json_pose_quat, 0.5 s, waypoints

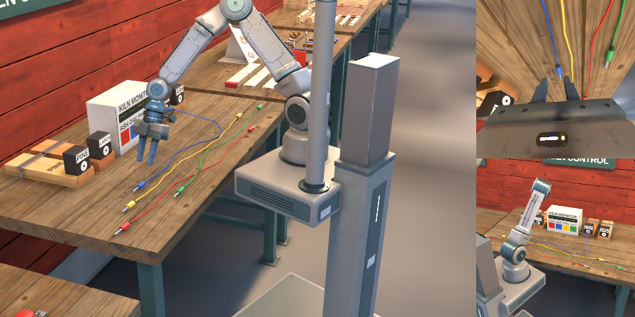R 434 342 82, -8 41 -91, -99 -17 1, 32. Base. Camera -841 1357 856, 59 -68 -43, -75 -66 0
{"arm": {"position": [0.434, 0.342, 0.082], "rotation": [0.135, -0.747, 0.630, 0.166], "gripper": 0.032}, "base": [0.000, 0.000, 0.000]}

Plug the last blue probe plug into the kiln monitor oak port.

{"arm": {"position": [0.423, 0.355, 0.065], "rotation": [0.128, -0.771, 0.600, 0.171]}}
